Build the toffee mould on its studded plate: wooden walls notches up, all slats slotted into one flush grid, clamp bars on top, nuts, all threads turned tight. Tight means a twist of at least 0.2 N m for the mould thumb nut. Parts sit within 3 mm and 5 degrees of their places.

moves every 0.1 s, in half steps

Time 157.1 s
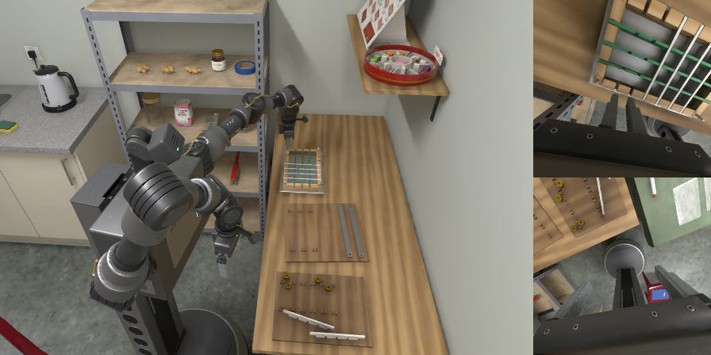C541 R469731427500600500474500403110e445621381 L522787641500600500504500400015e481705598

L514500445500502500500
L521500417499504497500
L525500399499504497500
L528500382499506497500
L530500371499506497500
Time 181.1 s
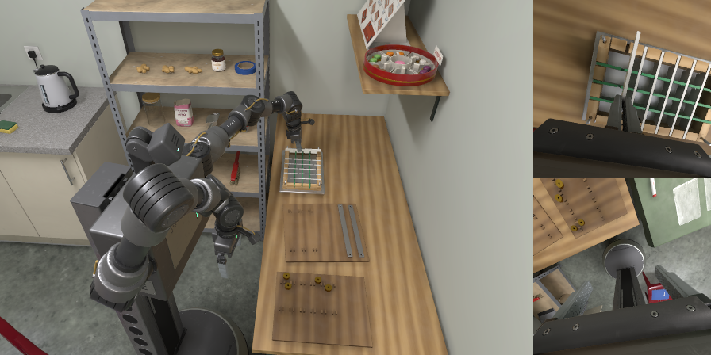C541 R469731427500600500474500403110e445621381 L537793641522598498491500400004e481709598

L501524510
L499516502
hold
hold
hold
hold
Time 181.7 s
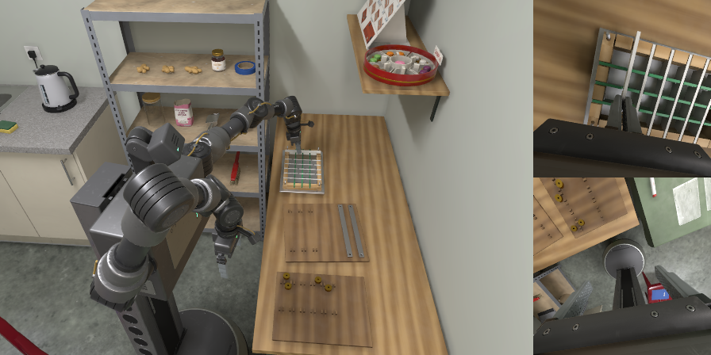C541 R469731427500600500474500403110e445621381 L538797643522598498491500400004e482710597

hold
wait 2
L501500498499500502500
L501502498500500504500
L501504498501500505500
L500508500
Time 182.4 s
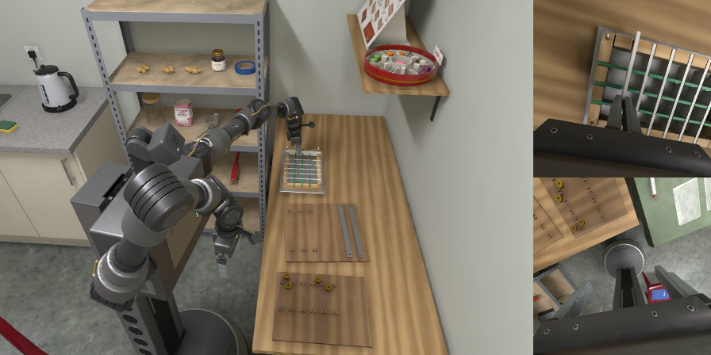C541 R469731427500600500474500403110e445621381 L538797642519598499491500400004e485711595

L500510500
L500512500
L500512500
L500512500
L500508500
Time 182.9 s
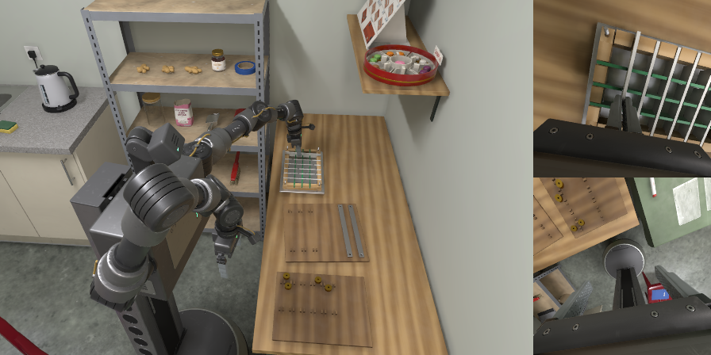C541 R469731427500600500474500403110e445621381 L538801643519598499491500400004e486713595

L501504498
L500502500
L500502500
L500502500
L501504498
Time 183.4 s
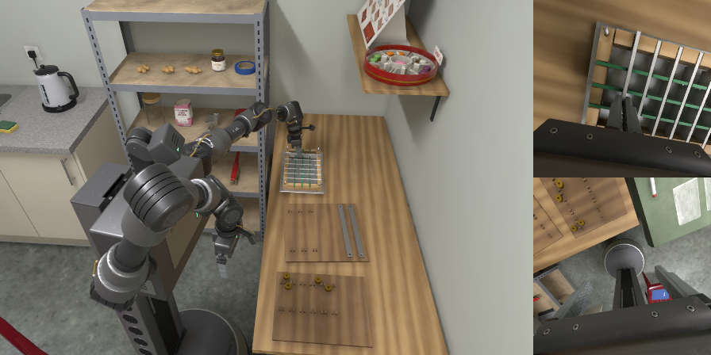C541 R469731427500600500474500403110e445621381 L538802643519598499491500400004e486713594

L500506500499500497500
L500508500
L498512499499500497500
L500512500499500497500
L498510499
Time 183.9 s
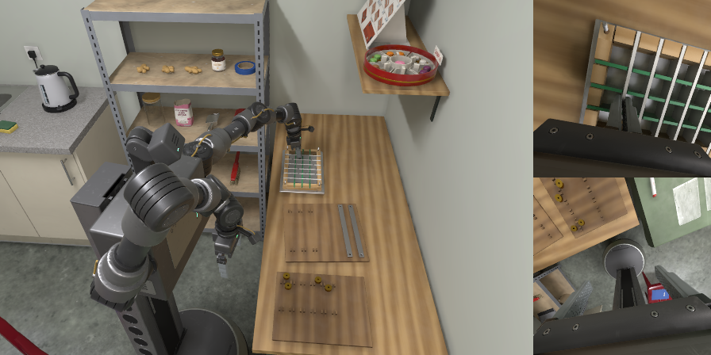C541 R469731428500600500474500403110e445621381 L538804643521598498491500400004e484714595

L498506499
hold
hold
hold
L500502500500500500526
hold
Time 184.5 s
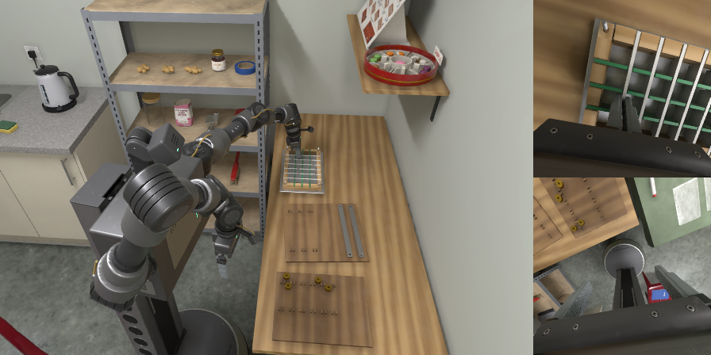C541 R469731427500600500474500403110e445621381 L538804642522598498491500400004e484714596

hold
hold
hold
hold
L500486500
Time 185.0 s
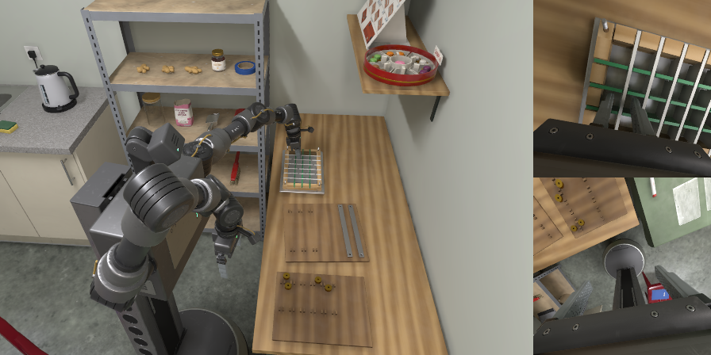C541 R469731427500600500474500403110e445621381 L538805643522598498491500400030e484715596

L500462500
L504440489501498498500
L511428467501492498500
L521438438499482497500
L532460412501470494500
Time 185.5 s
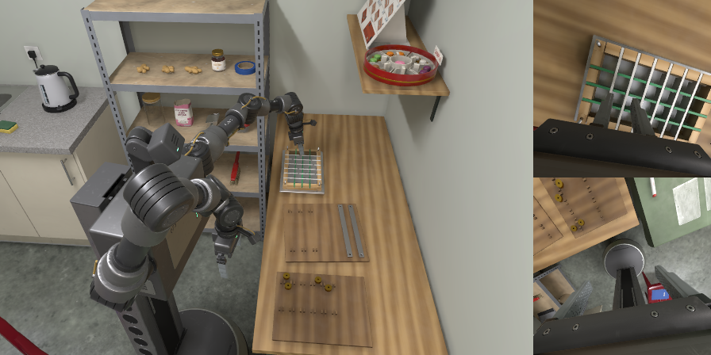C541 R469731427500600500474500403110e445621381 L541791634524597501500501400030e476707600

L541480396501458491500
L544492387498450492500
L543498381493444496500
L542500378490440501500
L541500380489436503500
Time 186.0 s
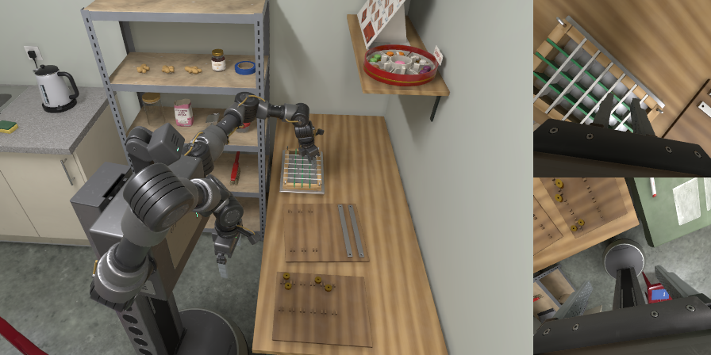C541 R469731427500600500474500403110e445621381 L552789605525596509546497411030e475706601

L540500382490434506500
L536502384491432507500
L537500383491432507500
L537502383491432507500e591492429
L539500379493434508500e595488419
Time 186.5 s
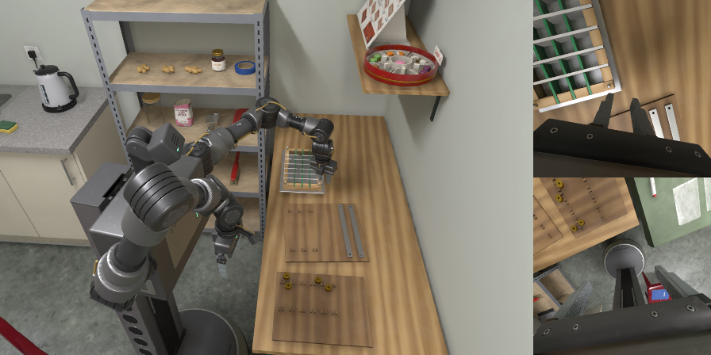C541 R469731427500600500474500403110e445621381 L561789579514598513584495447030e496704587

L539500379496438507500e593480406
L538500381497444505500e585474400
L538498381497450505500e578472393
L538500381499456506500e572480382
L536504389500468504500e560492387
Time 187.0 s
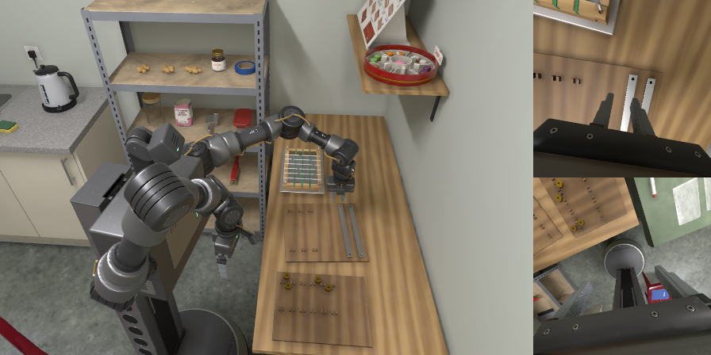C541 R469732427500600500474500403110e446621381 L572790545501599514600499495030e518699561

L532510403501482503500e546498399
L524518424
L518526450
L509528473
L504524489
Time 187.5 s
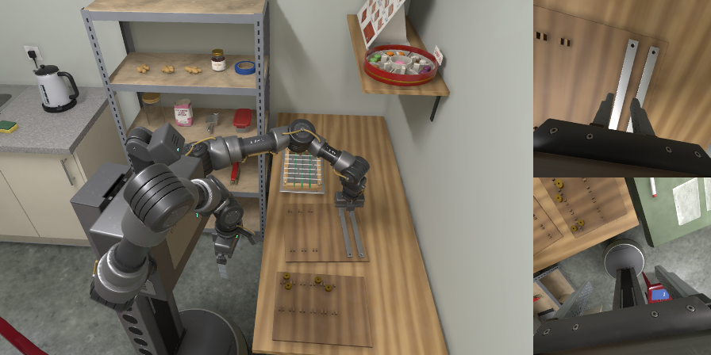C541 R469731427500600500474500403110e445621381 L577795531500599515600500500030e526701542

L500514496
L501506498
hold
hold
L499504486
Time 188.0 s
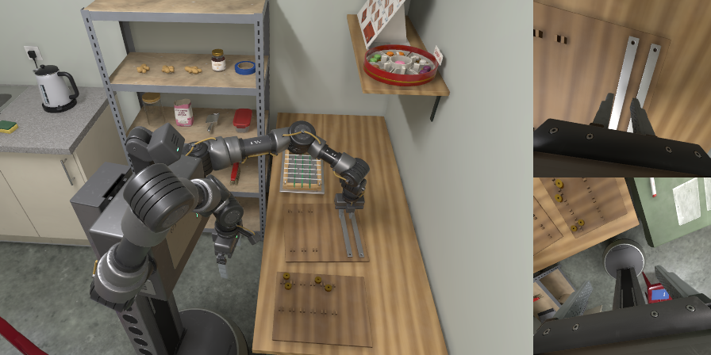C541 R469731427500600500474500403110e445621381 L578796530500599515600500500030e526703542

L499510471
L497526461
L498538464
L498542476
L500536493
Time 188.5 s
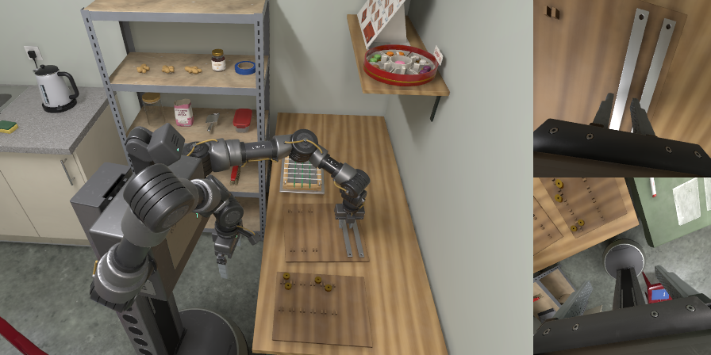C541 R469732427500600500474500403110e445621381 L577804522500599515600500500030e528708536

L500528500
L499520502
L500512500
hold
hold
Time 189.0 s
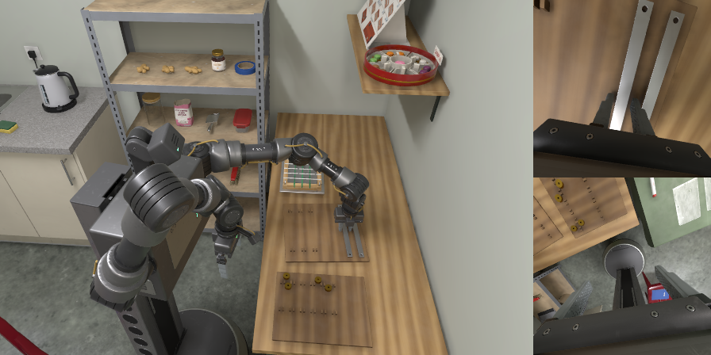C541 R469731427500600500474500403110e445621381 L577808523500599515600500499030e528711535

L500500500
hold
hold
L500500500500500500470
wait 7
L498496499
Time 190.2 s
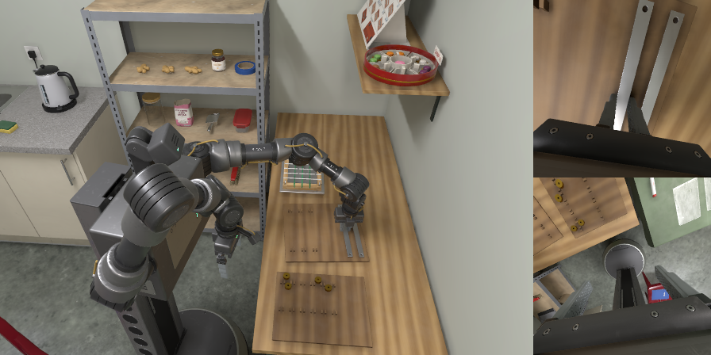C541 R469731427500600500474500403110e445621381 L578808523500599515600500499019e528711535

L498478499
L499454502
L499430513
L494420529
L490436559499502497500
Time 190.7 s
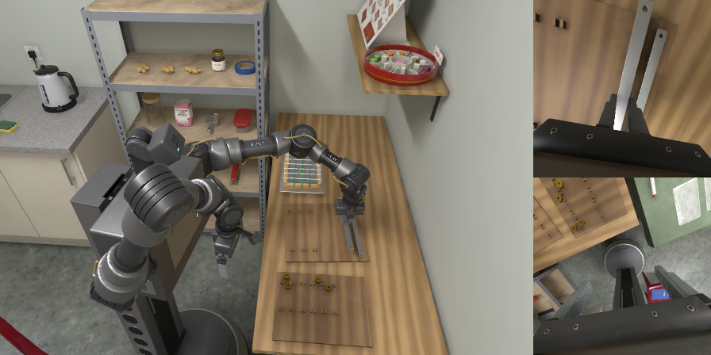C541 R469731427500600500474500403110e445621381 L577796525500599515600500499019e527703540

L485458589498502496500e468462588
L482482608497502493500e459478599
L482494613495502492500e453486598
L482500613496504491500
L481498610498504492500
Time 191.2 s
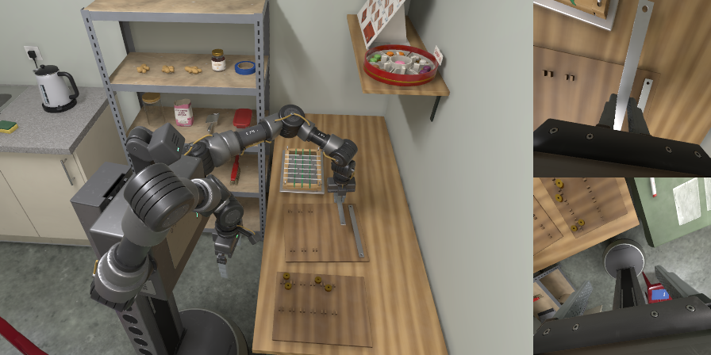C541 R469731428500600500474500403110e445621381 L573791551506599512600494497019e516698564

L481496610501504494500
L483498611502502492500
L484500614502502492500
L482500613504502493500
L482498613506504494500
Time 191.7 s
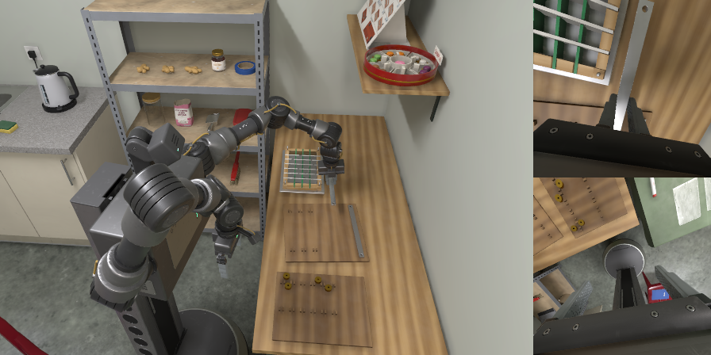C541 R469731427500600500474500403110e445621381 L568791579513598513599488494019e504699580

L481496614
L480498612504502505500
L477500609506502513500
L478504599503502518500
L482504580499500518500e547532456
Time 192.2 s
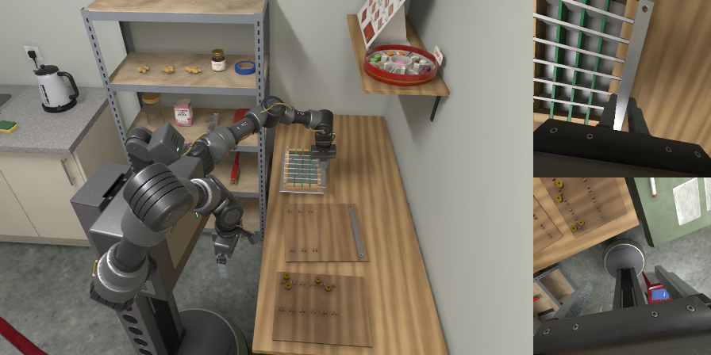C541 R469731427500600500474500403110e445621381 L562791608507599515599494491019e501702583

L488506560500500512500
L490510541501500505500
L495510525501500503500
L496508514
L500506504
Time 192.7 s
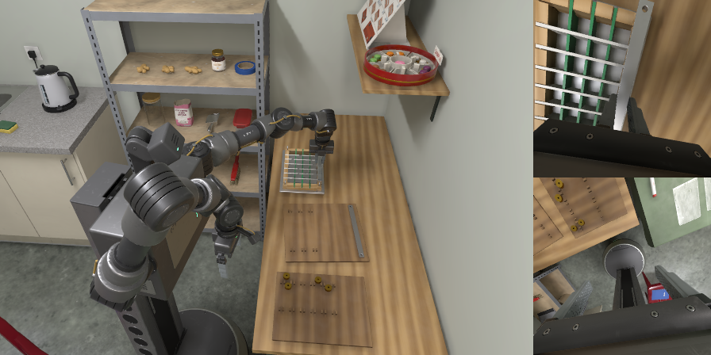C541 R469731427500600500474500403110e446621381 L560794618501599514600500491019e508709575

hold
hold
hold
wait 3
L500500500
L500504500
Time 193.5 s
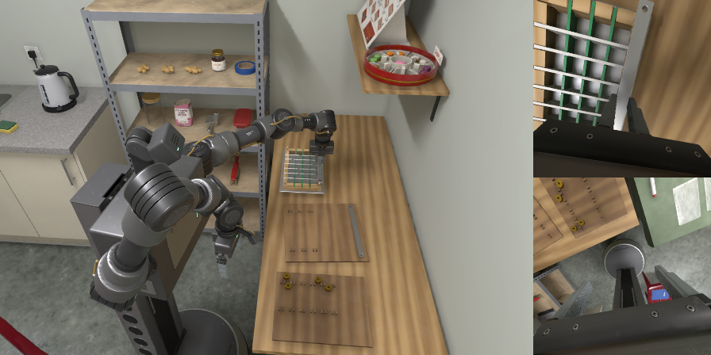C541 R469731427500600500474500403110e446621381 L560794618501599515600500491019e509710575

L498508499
L498510499
L500510500
L500510500
L500510500
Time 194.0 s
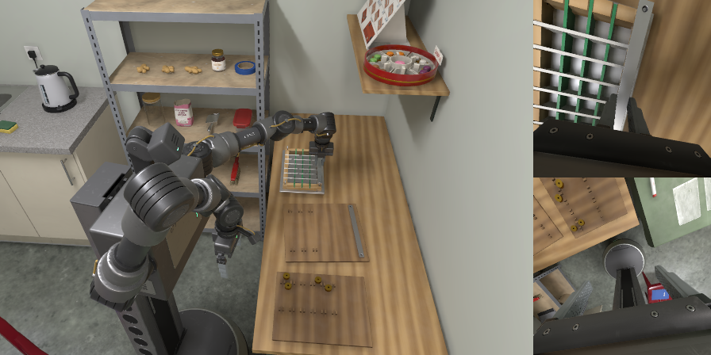C541 R469731427500600500474500403110e446621381 L560797618501599514600500491019e509712574

L500512500
L501510498
L498510499
L498510499
L500510500
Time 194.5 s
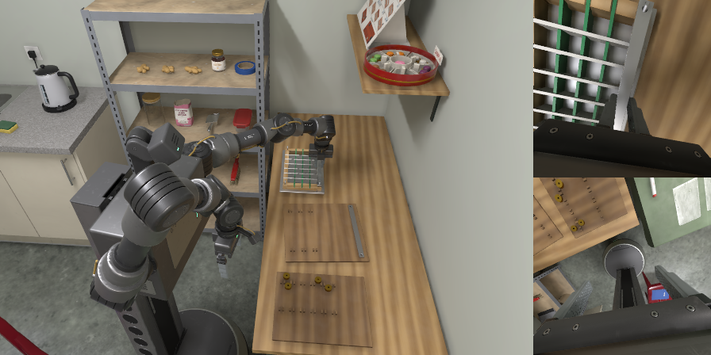C541 R469731427500600500474500403110e446621381 L560800618501599515600500491019e509714574

hold
L500502500
hold
hold
hold
L500502500500500500511
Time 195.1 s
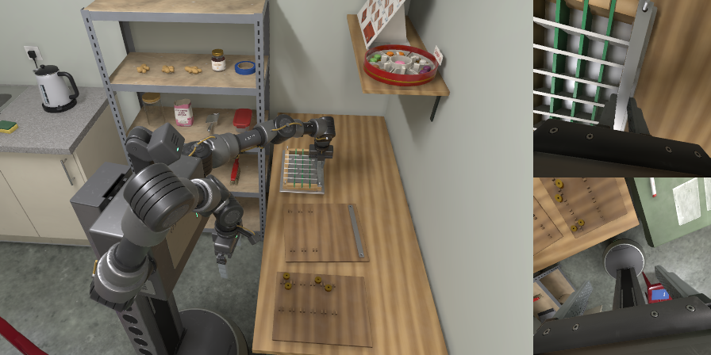C541 R469731427500600500474500403110e446621381 L560801618501599515600500491019e510715573

hold
hold
hold
L498494499
L498474499
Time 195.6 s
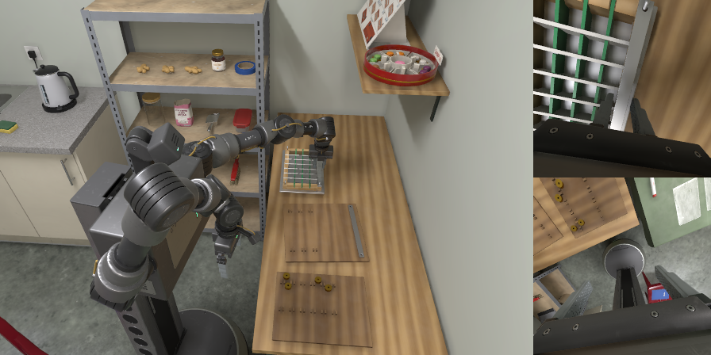C541 R469731427500600500474500403110e446621381 L560801618501599515600500491030e510715573

L499454497
L504438489500508500500
L506438478498518499500
L512454465500528496500
L514474457501536494500
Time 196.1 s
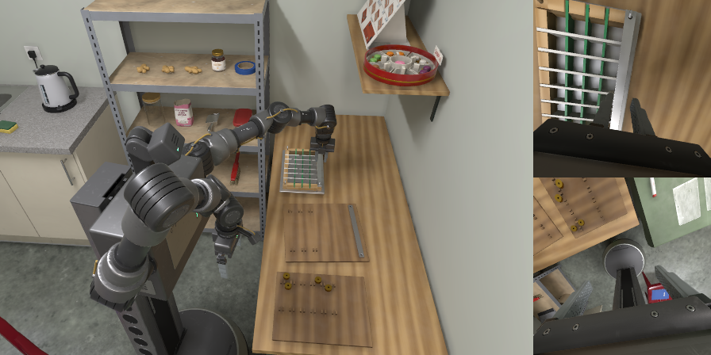C541 R469731427500600500474500403110e446621381 L561788614504599514598499481030e505703579

L515488451501540491500
L516494454502538489500
L517498452503538488500
L515498451502538489500
L515500451501540491500
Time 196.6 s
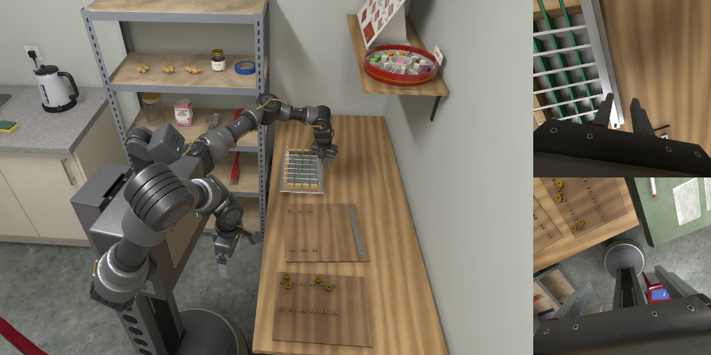C541 R469731427500600500474500403110e446621381 L565787602517598513585492448030e495700588

L515502451501540494500
L514504450502540497500
L515506448502540501500
L514508450501540503500
L514508450501540503500
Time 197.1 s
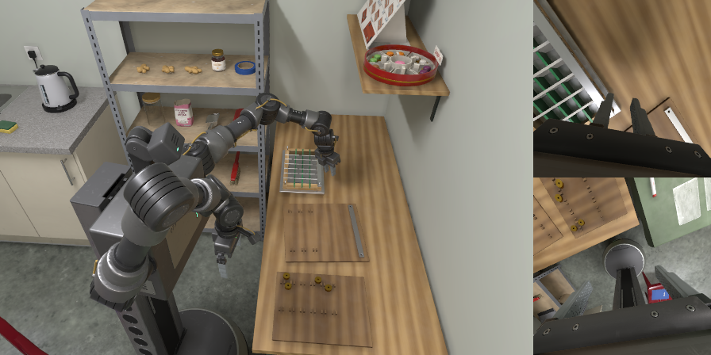C541 R469731427500600500474500403110e446621381 L569788589523597507561491422030e496700587

L511506451502540504500
L509504450502540504500
L512502449502538504500
L512502449502538504500
L512502449504540505500
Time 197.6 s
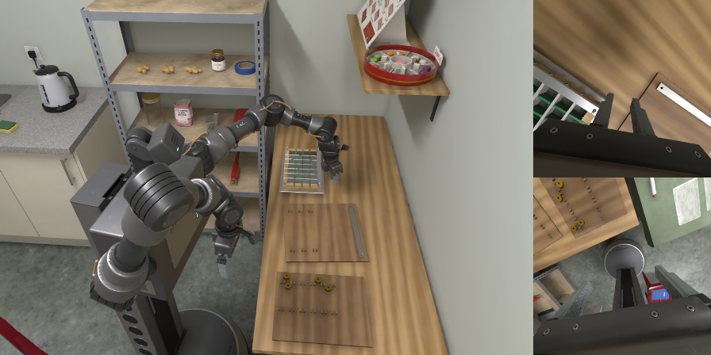C541 R469731427500600500474500403110e446621381 L573789577521598501531495405030e501699583

L511500451504540505500
L511500451502540504500
L511498451502540504500
L510500452504540505500
L513498452504540505500e525500470
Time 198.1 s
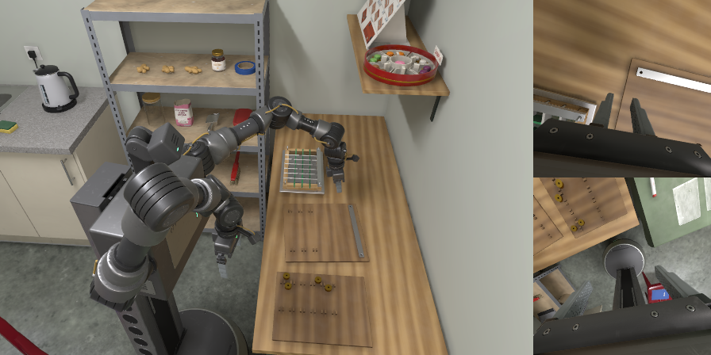C541 R469731427500600500474500403110e446621381 L575789564517599498496499400030e507698576

L513500452504538505500e526504469
L511500451504538505500
L511500451502540504500
L510500452504540505500
L510498452504538505500
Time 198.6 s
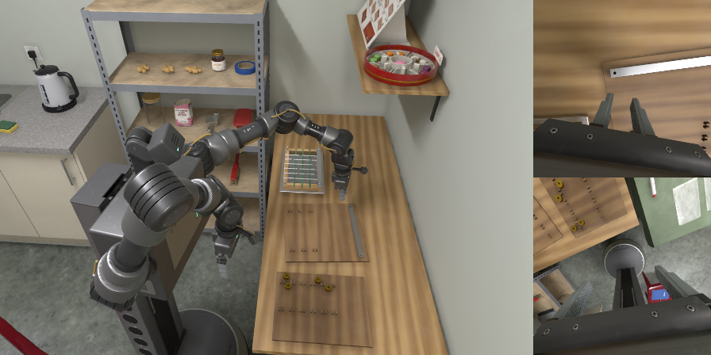C541 R469731427500600500474500403110e446621381 L578789552512599496461501408030e514698567

L511498451504538505500e524502463
L511498451502540504500
L512498453502540504500
L512498453502540504500
L511498451505540503500
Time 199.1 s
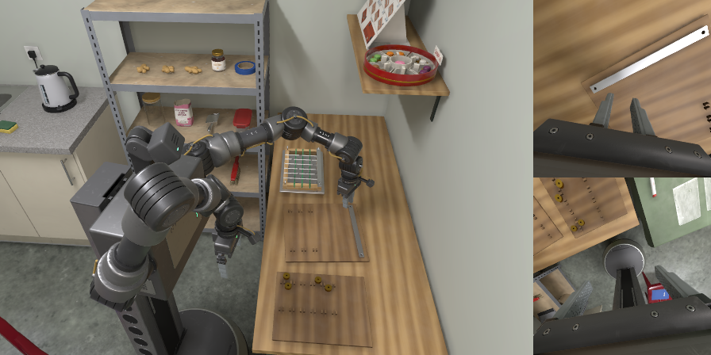C541 R469731427500600500474500403110e446621381 L581789541507600496435501424030e521697556

L511498451505540503500
L511498451503540502500e519506453
L512500453502538504500e520510451
L509502454502540504500
L513502452502540504500
